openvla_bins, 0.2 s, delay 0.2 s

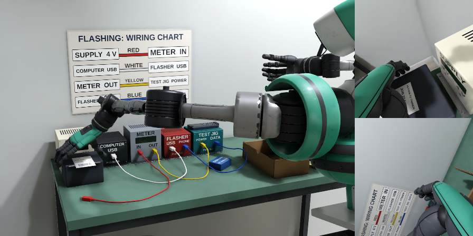R 295 -187 1348, -95 -17 25, 22 16 96, 96, tips 15 -12 123, 21 106 124, 4 106 125, -13 107 122, -28 104 102. L -315 137 1329, -9 89 45, 92 -10 38, 96, tips 15 29 113, 21 -121 115, 4 -122 115, -12 -122 112, -29 -118 91. Base. Camera 527, 0 -97 -25

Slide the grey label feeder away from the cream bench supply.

128 128 128 128 128 128 255 128 128 128 128 128 128 128 128 128 128 128 128 128 128 128 128 128 128 128 128 128 255 127 133 125 128 123 126 128 125 127 128 128 128 128 128 128 128 128 128
